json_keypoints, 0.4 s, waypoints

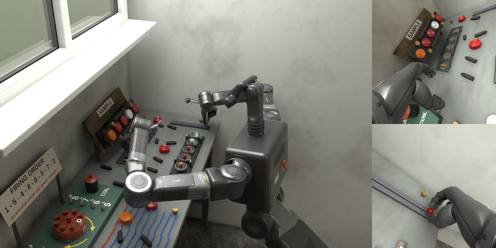R 466 -458 50, 1 -5 -100, 22 -97 5, 20, tips 15 29 124, 24 63 125, 6 63 125, -10 40 66, -22 39 60. L 540 121 154, 0 0 -100, -87 50 0, 74, tips 15 -2 124, 24 -91 125, 6 -91 125, -10 -40 66, -21 -39 60. Base. Camera -294 1261 1132, 39 -77 -51, -88 -47 2
{"right": {"points": [464.5, -452.1, 170.0, 461.7, -439.1, 49.1, 470.6, -477.7, 51.3], "thumb": [15.3, 28.5, 123.9], "index": [23.9, 63.1, 125.4], "middle": [5.9, 63.3, 125.3], "ring": [-9.8, 40.4, 66.2], "little": [-21.6, 38.6, 59.6]}, "left": {"points": [539.7, 121.0, 274.2, 499.0, 144.7, 154.2, 580.5, 97.4, 154.2], "thumb": [15.2, -1.8, 124.3], "index": [24.0, -91.3, 125.5], "middle": [6.1, -90.9, 125.2], "ring": [-9.8, -39.9, 66.1], "little": [-20.9, -38.7, 59.8]}, "base": [0.0, 0.0, 0.000]}

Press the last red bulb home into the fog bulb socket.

{"right": {"points": [464.4, -452.0, 160.4, 462.5, -444.9, 39.8, 469.1, -473.2, 41.5], "thumb": [15.4, 32.4, 124.0], "index": [24.0, 56.4, 125.5], "middle": [5.9, 56.5, 125.4], "ring": [-9.9, 40.4, 65.4], "little": [-21.4, 38.6, 59.6]}, "left": {"points": [539.5, 120.9, 274.3, 498.7, 144.7, 154.3, 580.5, 97.3, 154.3], "thumb": [15.3, -1.9, 124.3], "index": [24.0, -91.5, 125.5], "middle": [6.1, -91.1, 125.2], "ring": [-9.9, -40.0, 66.0], "little": [-20.6, -38.6, 59.8]}, "base": [-0.1, 0.1, 0.000]}
